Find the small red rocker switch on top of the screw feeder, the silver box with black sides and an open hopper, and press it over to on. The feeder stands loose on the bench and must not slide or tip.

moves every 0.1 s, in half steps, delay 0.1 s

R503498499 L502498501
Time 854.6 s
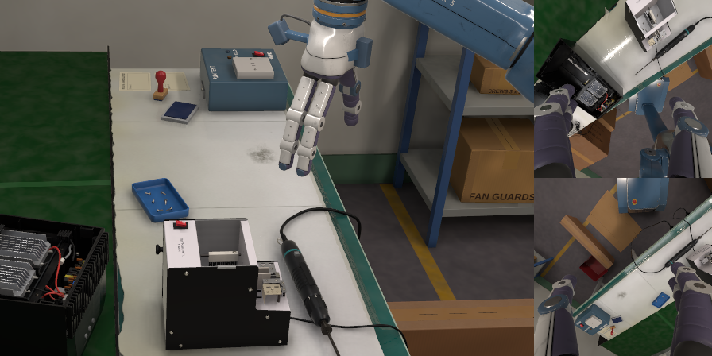C530 R597619622500600500449500414126t500425646i512574647m488574647e658597586 L528620486500600500551500586126t500575645i512426647m488426647e597595466

R503498499 L497510505500502504500
L489526515502502510500
L475546530503504517500
L460564543501508525500
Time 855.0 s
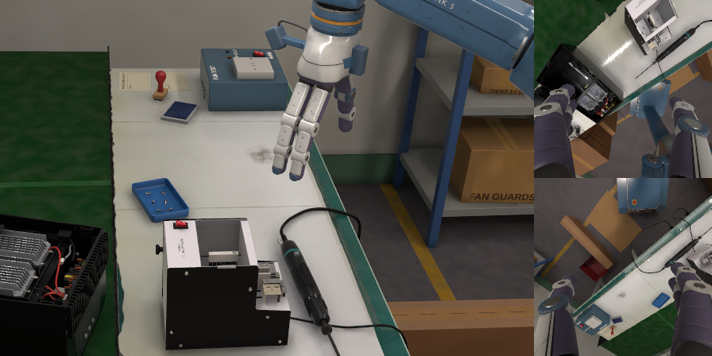C530 R597619622500600500449500414126t500425646i512574647m488574647e658597586 L525623489496600501552502586126t500575645i512426647m488426647e598594465

L452576550502510529500
L448578555503508530500
L446578554505508531500
L446580554504510533500
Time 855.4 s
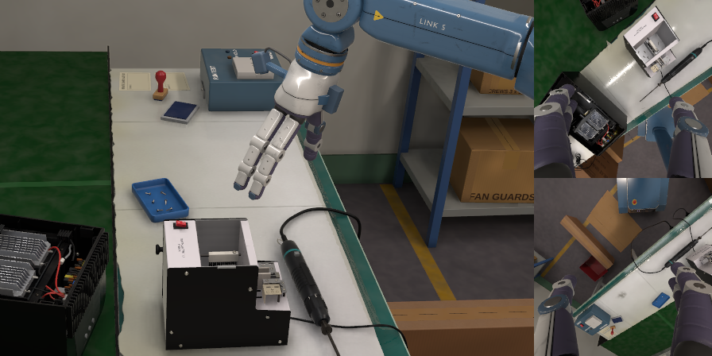C530 R597619622500600500449500414126t500425646i512574647m488574647e658597586 L515639499477597502556511582126t500575645i512426647m488426647e601593466

L448580553504510533500
L450580554505510531500
L457570548504508529500
L468550536503506521500
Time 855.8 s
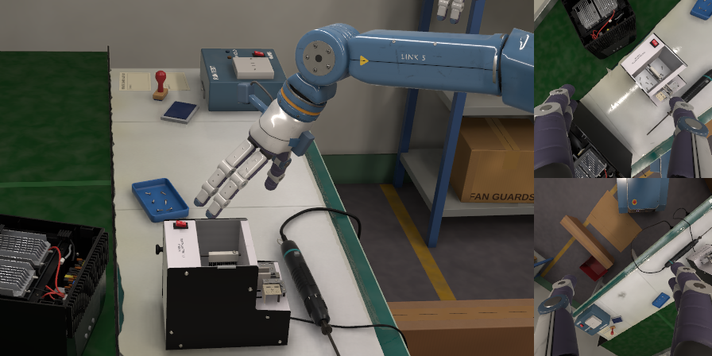C530 R597619622500600500449500414126t500425646i512574647m488574647e658597586 L503656510457590507558522579126t500575645i512426647m488426647e600593470

L479530521502504514500
L492510507
L502500501
hold
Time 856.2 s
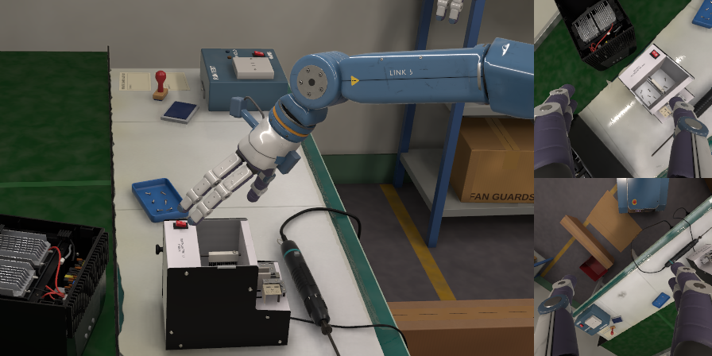C530 R596619622500600500449500414126t500425646i512574647m488574647e658597586 L499661514450586509557526578126t500575645i512426647m488426647e598595473

hold
R503500499
hold
L500498500
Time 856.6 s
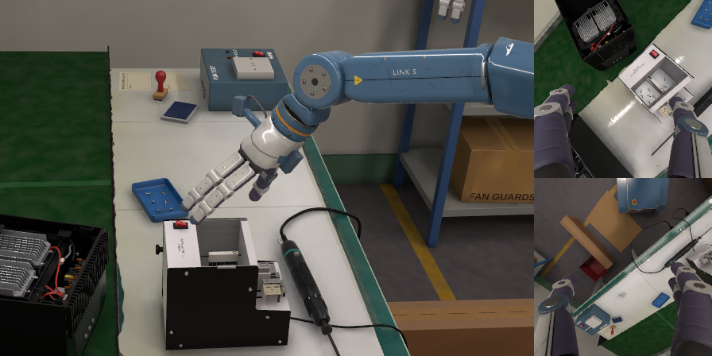C530 R597619622500600500449500414126t500425646i512574647m488574647e658597586 L500661514449586509557526578126t500575645i512426647m488426647e599595472

hold
hold
hold
hold
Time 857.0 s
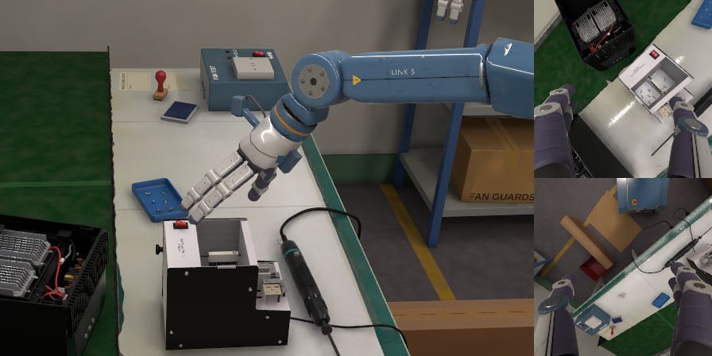C530 R596620622500600500449500414126t500425646i512574647m488574647e658597586 L499661514450586509557526578126t500575645i512426647m488426647e598595473

L495500502
L485504508
L473512516
L464516520
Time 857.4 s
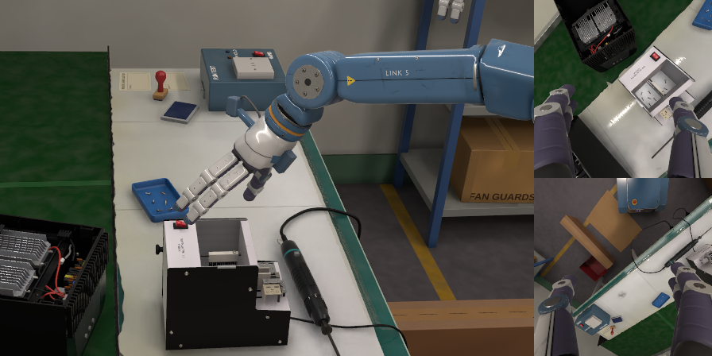C530 R597619622500600500449500414126t500425646i512574647m488574647e658597586 L497662515449586509557526578126t500575645i512426647m488426647e597596474

L459520525
L458522524
L460522523
L461520521
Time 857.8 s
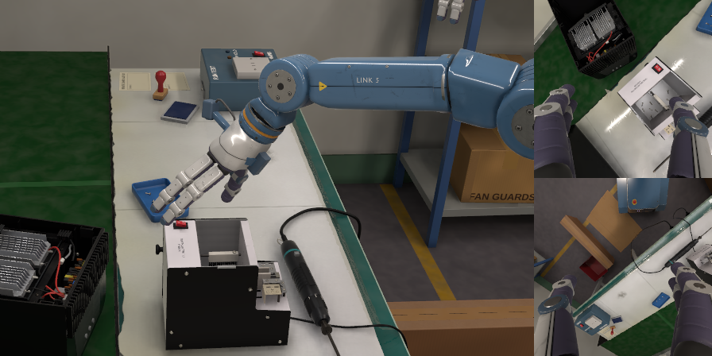C530 R596620622500600500449500414126t500425646i512574647m488574647e658597586 L488666520450586508557526578126t500575645i512426647m488426647e590603480

L463518522501500503500
L466514520
L475512515
L484510510
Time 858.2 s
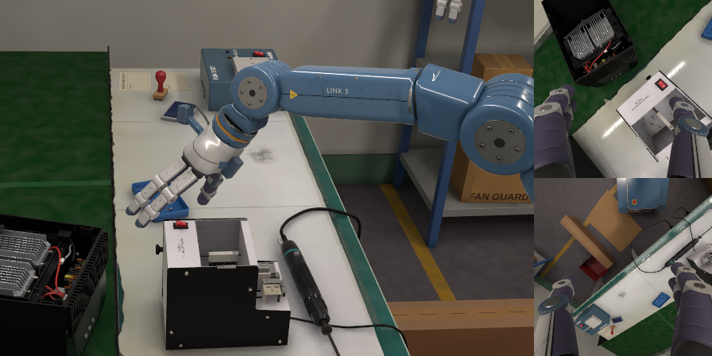C530 R596619623500600500449500414126t500425646i512574647m488574647e659596586 L479671525449586509557526578126t500575645i512426647m488426647e583611485

L494506504
hold
hold
hold
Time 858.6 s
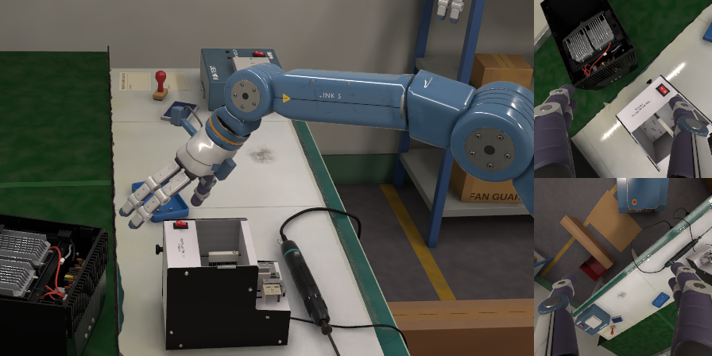C530 R597619622500600500449500414126t500425646i512574647m488574647e659596586 L478672526449586509557526578126t500575645i512426647m488426647e581615487

L497502501
L491504500
L488508501
L485510499
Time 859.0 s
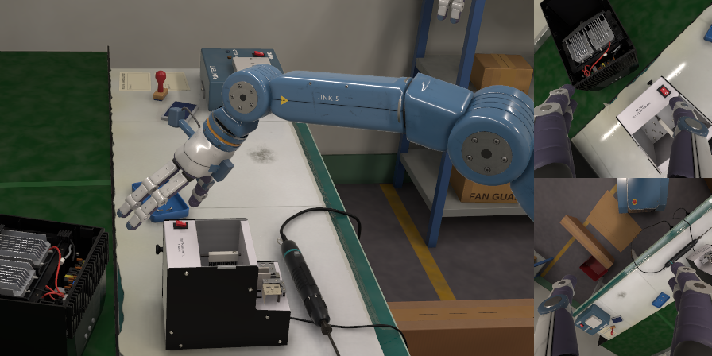C530 R597619622500600500449500414126t500425646i512574647m488574647e659597586 L476673526449586509557526578126t500575645i512426647m488426647e580616488

L485512499
L485510499
L486510498
L487510498
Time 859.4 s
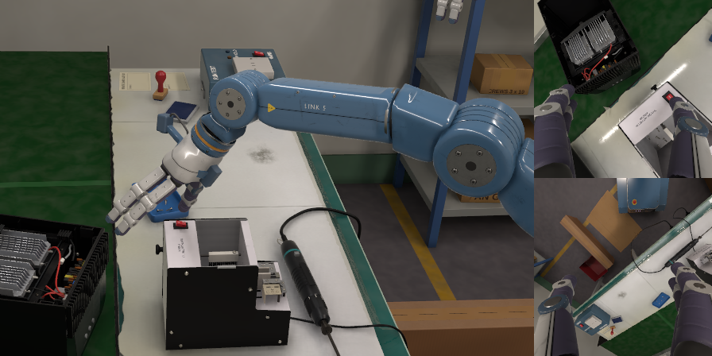C530 R596619622500600500449500414126t500425646i512574647m488574647e659597586 L472675526449586509557526578126t500575645i512426647m488426647e577621489

L489510499
L494510499
L496510498
L498510499
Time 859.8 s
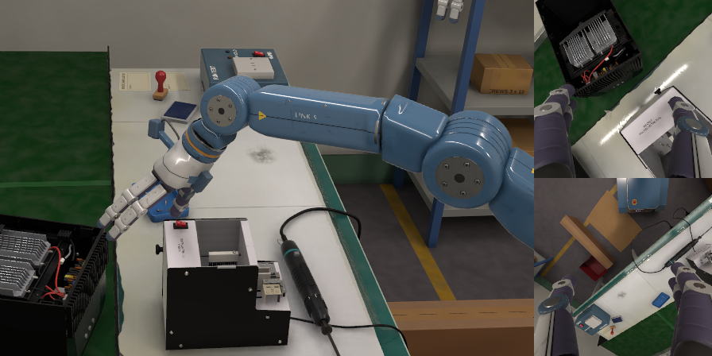C530 R596619622500600500449500414126t500425646i512574647m488574647e659596586 L470678526449586509557526578126t500575645i512426647m488426647e574626490

L500508500
L503508499
L503508499
L504506497
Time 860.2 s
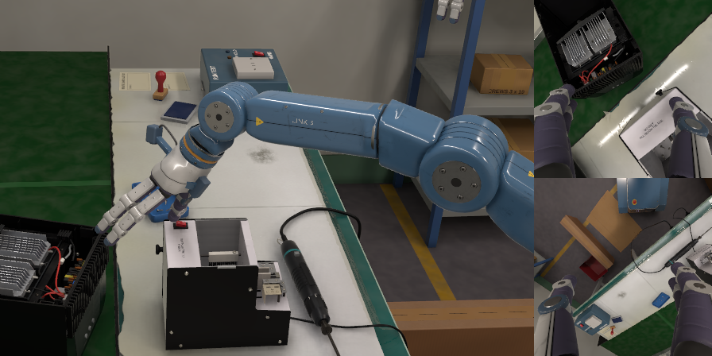C530 R596619622500600500449500414126t500425646i512574647m488574647e659596586 L469680526449586509557526578126t500575645i512426647m488426647e574628490

L503506499
L501506498
L501506498
L501506498
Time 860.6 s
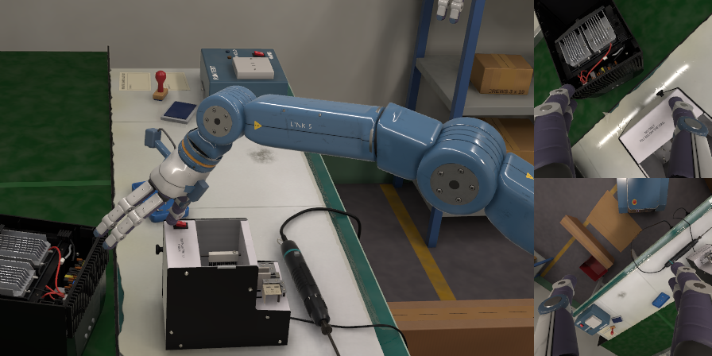C530 R596619622500600500449500414126t500425646i512574647m488574647e659596586 L468682526449586509557526578126t500574646i512426647m488426647e573629490

L503504499
L503504499
hold
L505498498t500502499
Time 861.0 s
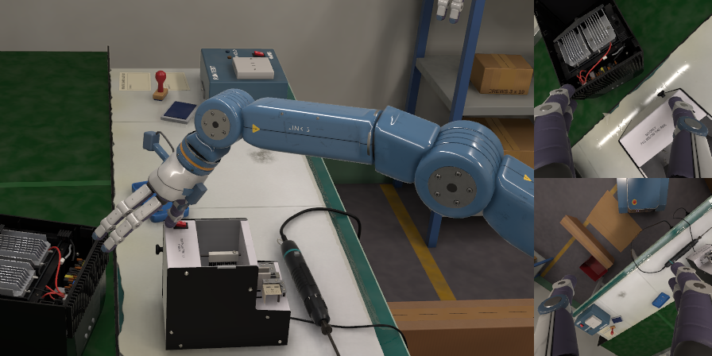C530 R596619622500600500449500414126t500425646i512574647m488574647e659596586 L468683526449586509557526578126t500574646i512426647m488426647e573630490

L505490498
L507478499
L510466498
L513458495t500500501
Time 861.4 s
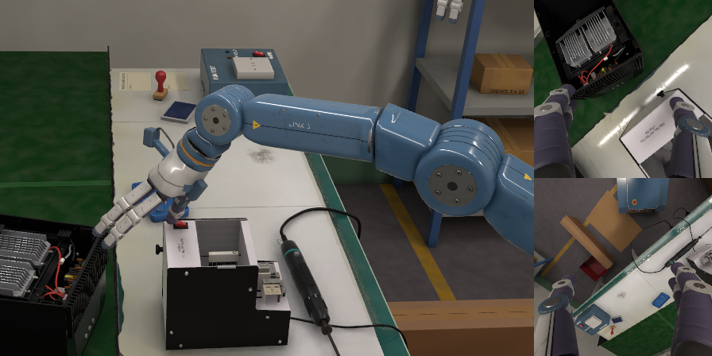C530 R596619622500600500449500414126t500425646i512574647m488574647e659596586 L468680526449586509557526578126t500576645i512426647m488426647e573629490

L520450490t500499500
L529444485
L538440480t500499500
L543442480
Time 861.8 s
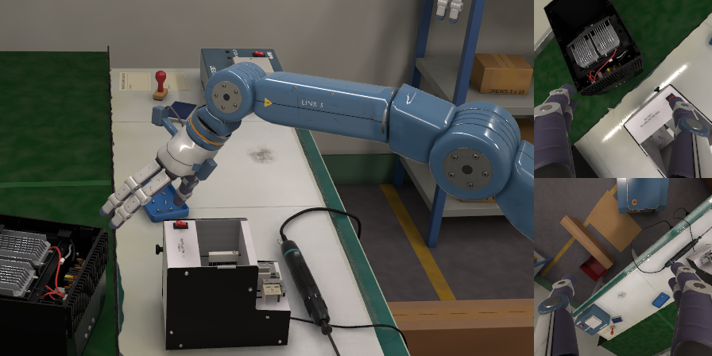C530 R596619622500600500449500414126t500425646i512574647m488574647e659596585 L472670525449585509557526578126t500575645i512426647m488426647e576622488

L537452482
L529464485
L515482492
hold
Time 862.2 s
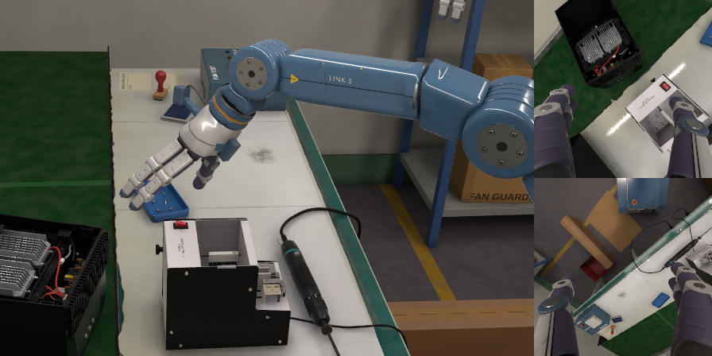C530 R597619622500600500449500414126t500425646i512574647m488574647e659596586 L479661521449585509557526578126t500575645i512426647m488426647e582611484

hold
hold
hold
hold
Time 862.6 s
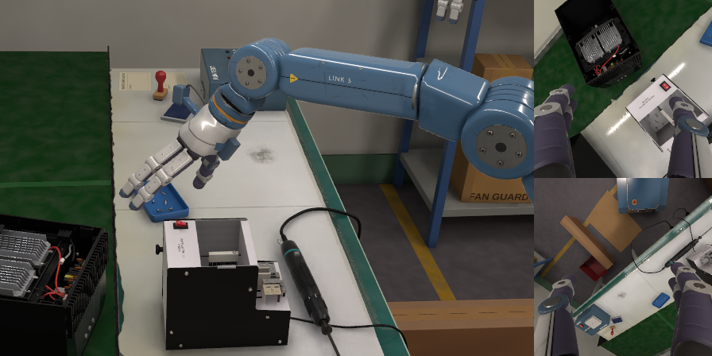C530 R596620622500600500449500414126t500425646i512574647m488574647e658597586 L478662521449586509557526578126t500575645i512426647m488426647e582612484

L508494497
L511492496
hold
hold
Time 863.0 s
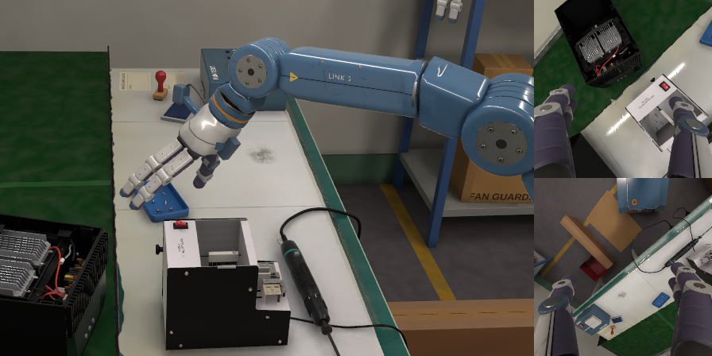C530 R596619622500600500449500414126t500425646i512574647m488574647e659596585 L479661521449586509557526578126t500575645i512426647m488426647e583610484

hold
hold
L494506504
L490510506
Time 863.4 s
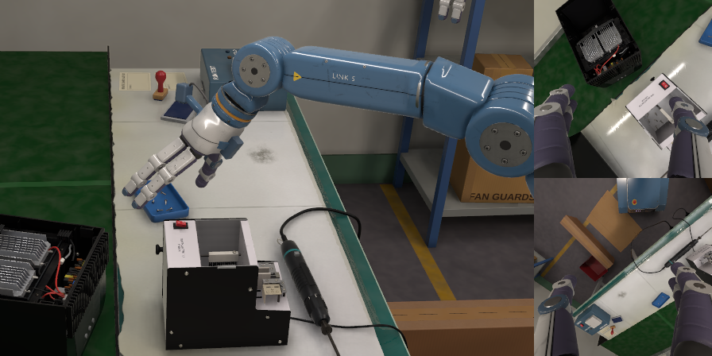C530 R597619622500600500449500414126t500425646i512574647m488574647e659597586 L479661521449585509557526578126t500575645i512426647m488426647e583611484

L488516507
L485518508
L485522508
L486526507
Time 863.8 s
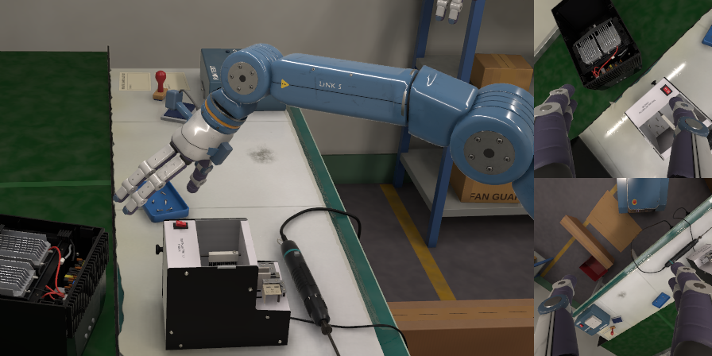C530 R596620623500600500449500414126t500425646i512574647m488574647e658597586 L476665523449586509557526578126t500575645i512426647m488426647e580615486

L486530507
L486532507
L485532508
L485534508
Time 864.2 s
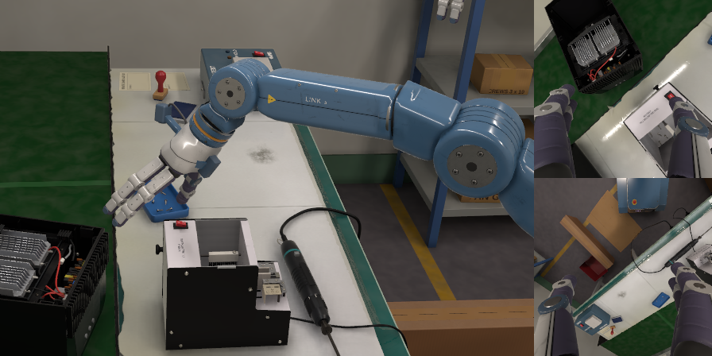C530 R597619622500600500449500414126t500425646i512574647m488574647e659596586 L472671525449586509557526578126t500575645i512426647m488426647e577621488

L488532507
L491526505
L496520503
L503514499
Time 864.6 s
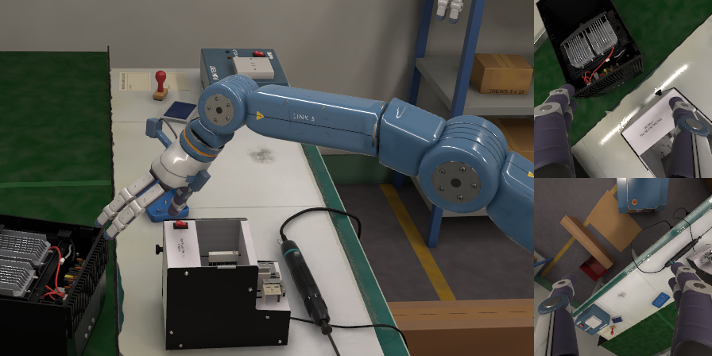C530 R596619622500600500449500414126t500425646i512574647m488574647e659596586 L469678526449586509557526578126t500575645i512426647m488426647e573628490

L505506498
L506500496
hold
hold
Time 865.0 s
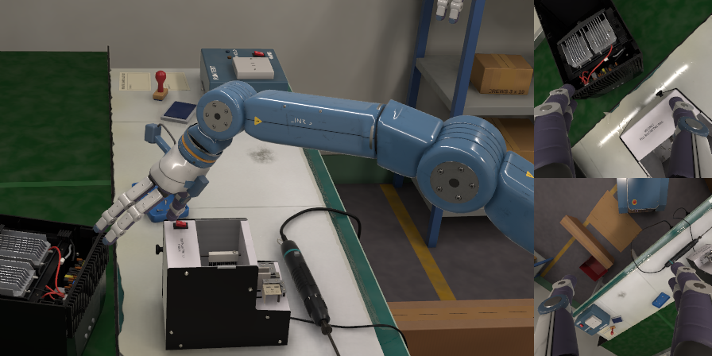C530 R596619622500600500449500414126t500425646i512574647m488574647e659596585 L469680526449586509557526578126t500575645i512426647m488426647e573628490

hold
hold
hold
hold
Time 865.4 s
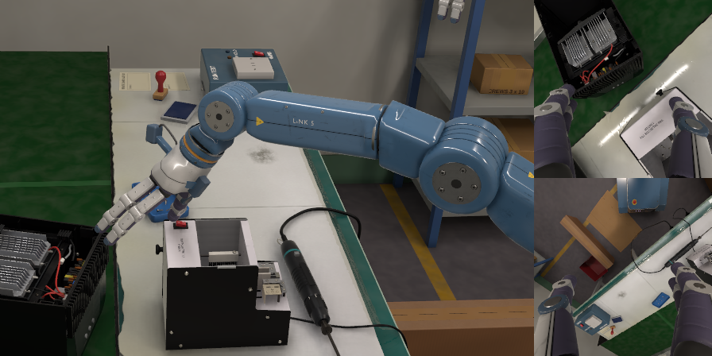C530 R597619622500600500449500414126t500425646i512574647m488574647e659596586 L469680526449586509557526578126t500575645i512426647m488426647e573628490

L502500501
L502500501
hold
hold
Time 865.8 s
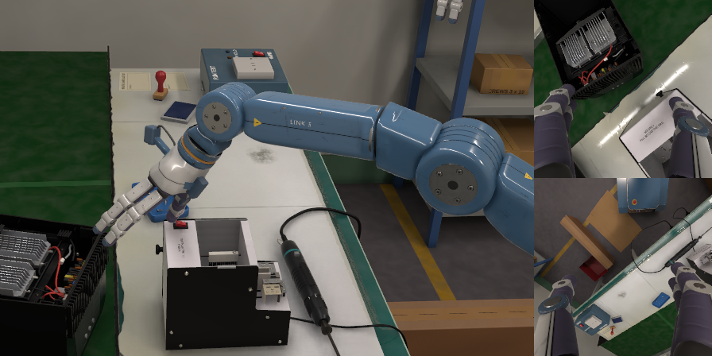C530 R596619622500600500449500414126t500425646i512574647m488574647e659596586 L468680527449586509557526578126t500575645i512426647m488426647e573629490

hold
hold
hold
L505498498
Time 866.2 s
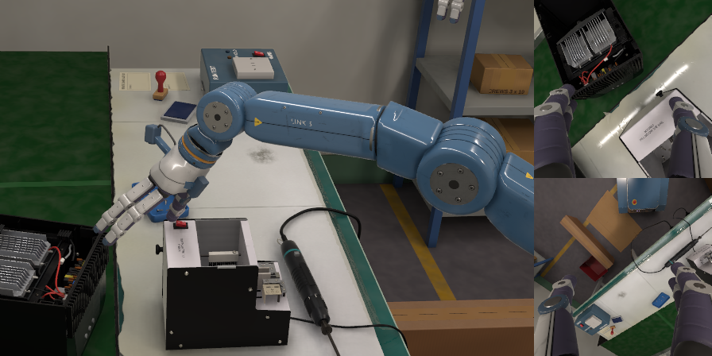C530 R597619622500600500449500414126t500425646i512574647m488574647e659596585 L469680527449586509557526578126t500575645i512426647m488426647e573629490

L505498498
hold
L505498498
hold
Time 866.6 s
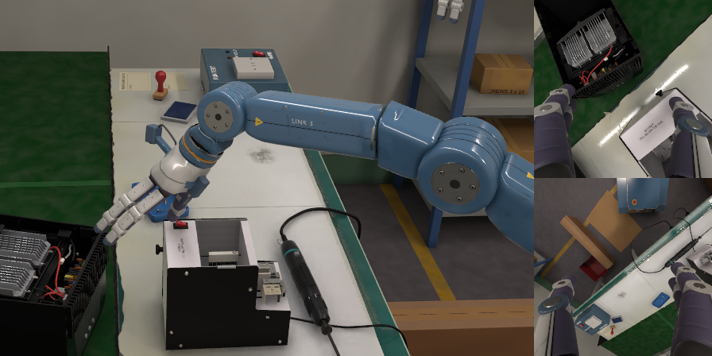C530 R596619622500600500449500414126t500425646i512574647m488574647e659596586 L469680527449586509557526578126t500575645i512426647m488426647e573628490

hold
hold
L506498496
hold
L505498498
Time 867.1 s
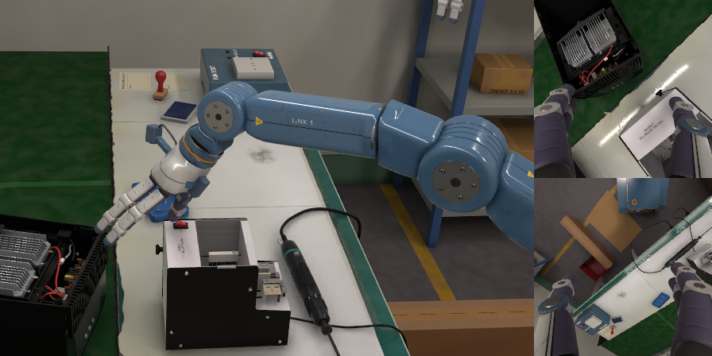C530 R596619622500600500449500414126t500425646i512574647m488574647e659596586 L469680526449586509557526578126t500575645i512426647m488426647e574628490

hold
hold
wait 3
L505496498
hold
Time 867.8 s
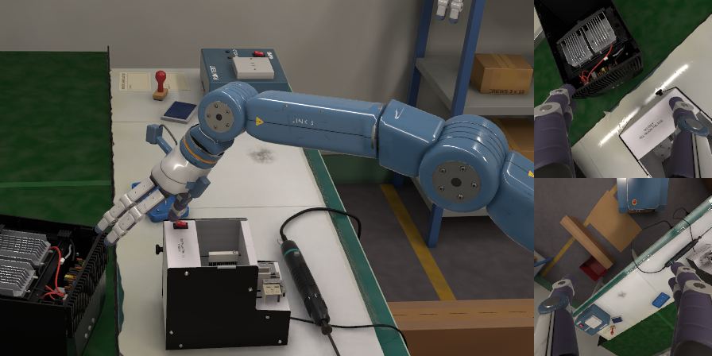C530 R596619622500600500449500414126t500425646i512574647m488574647e659596586 L469680526449586509557526578126t500575645i512426647m488426647e574628490

hold
hold
L505500498
L505502498
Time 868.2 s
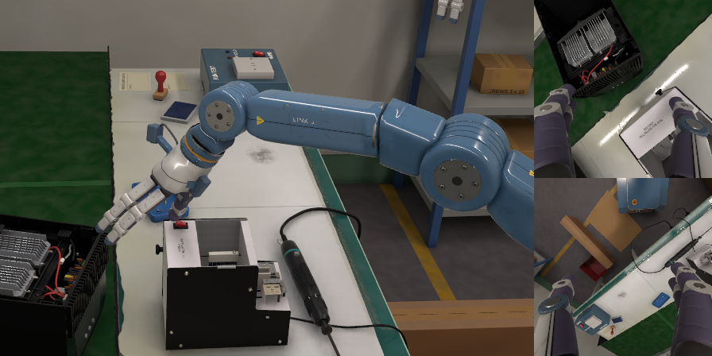C530 R597619622500600500449500414126t500425646i512574647m488574647e659596586 L469680526449586509557526578126t500575645i512426647m488426647e574627490

L505502498
L504502497
L504504497
L504504497
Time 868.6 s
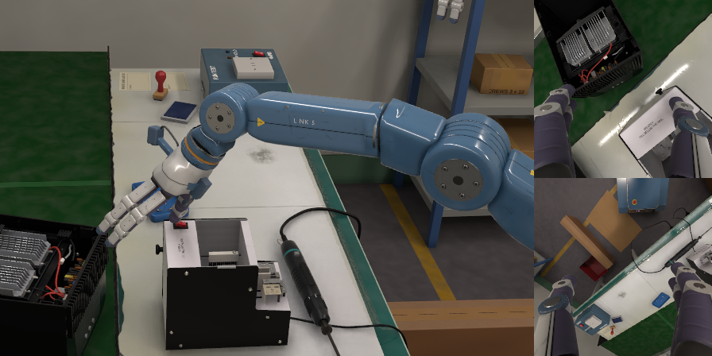C530 R596619622500600500449500414126t500425646i512574647m488574647e659596586 L469680526449586509557526578126t500575645i512426647m488426647e574627490

L503504499
L503506499
L503508499
hold
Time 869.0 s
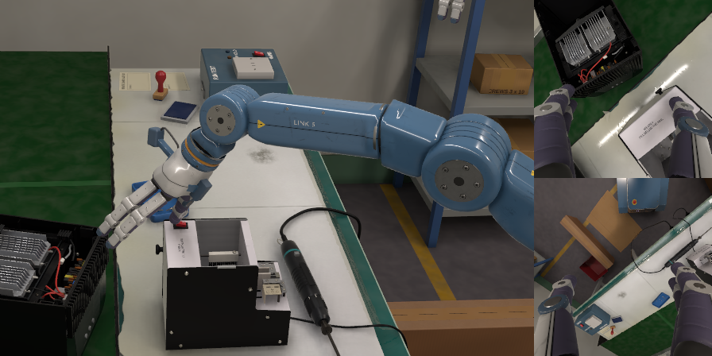C530 R597619622500600500449500414126t500425646i512574647m488574647e659596586 L470681526449586509557525578126t500575645i512426647m488426647e574627490

L500508500
hold
hold
hold
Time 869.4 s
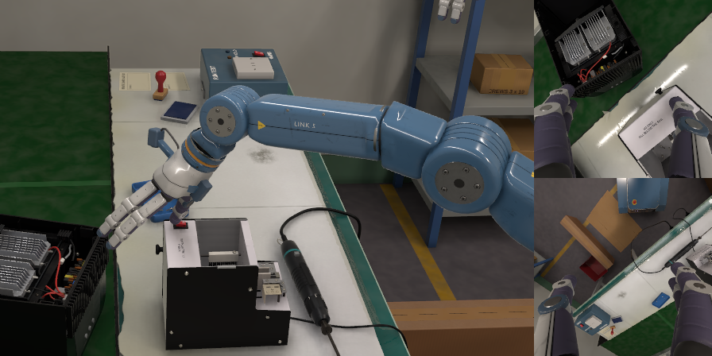C530 R597619622500600500449500414126t500425646i512574647m488574647e658597586 L470681526449586510557525578126t500575645i512426647m488426647e573628490

hold
Lt500501500
hold
hold
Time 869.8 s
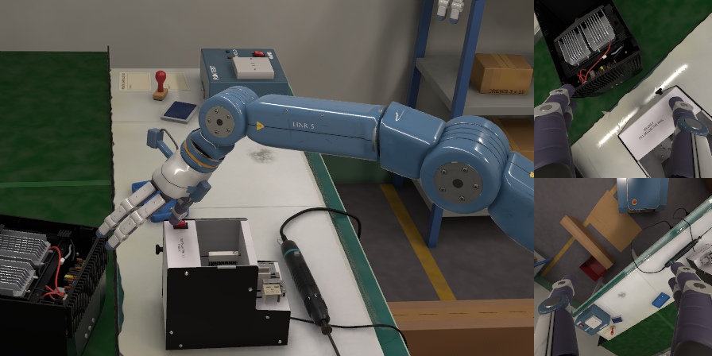C530 R597619622500600500449500414126t500425646i512574647m488574647e658597586 L469681526449586510557525578126t500575646i512426647m488426647e573628490

hold
hold
hold
L503498499t500501499
L503492499
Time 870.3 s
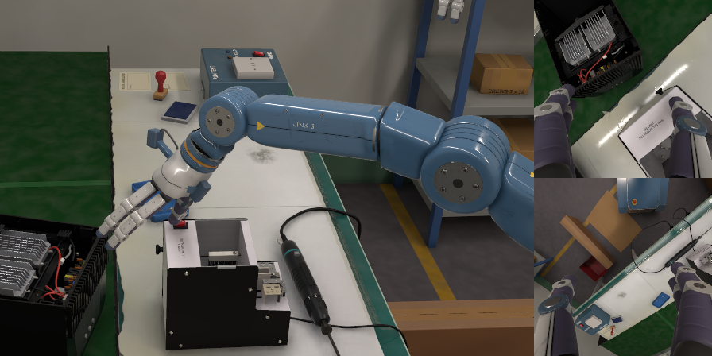C530 R597619622500600500449500414126t500425646i512574647m488574647e658597586 L469681526449586510557525578126t500575646i512426647m488426647e573628490

L504482500
L504470500
L511456496
L518446491t500499500
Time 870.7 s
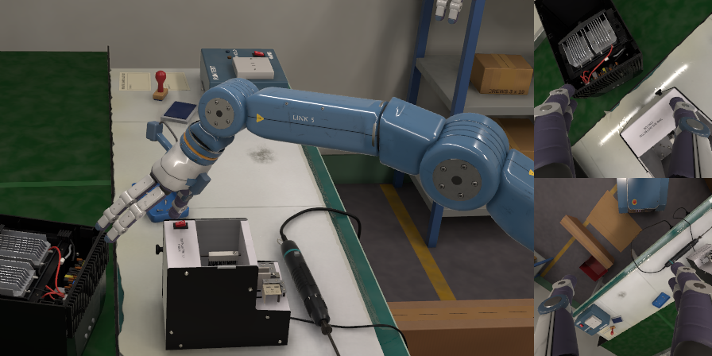C530 R596620623500600500449500414126t500425646i512574647m488574647e659597586 L469678526449586509557526578126t500576645i512426647m488426647e574627490

L528440487
L535440483
L536446484
L535456483
